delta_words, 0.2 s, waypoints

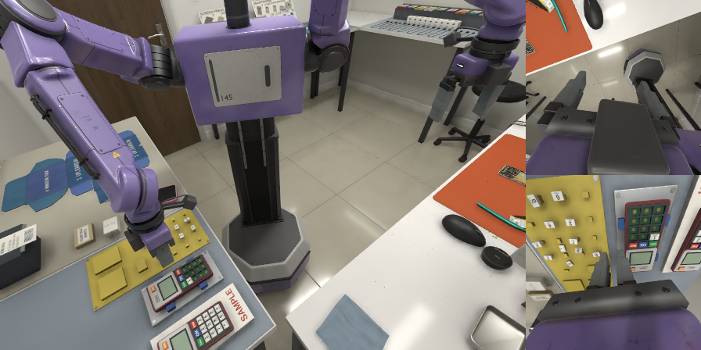R -265 501 289, -6 100 -6, 67 -1 -75, 16. L 426 301 509, 0 100 0, -99 0 -11, 94. Base. Camera 559, -5 67 74, 100 7 0

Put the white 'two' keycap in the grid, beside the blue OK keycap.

R left 63 down 1 away 39 tipnear 2 ccw 8 tipleft 3 L near 1 tipaway 0 B500500500
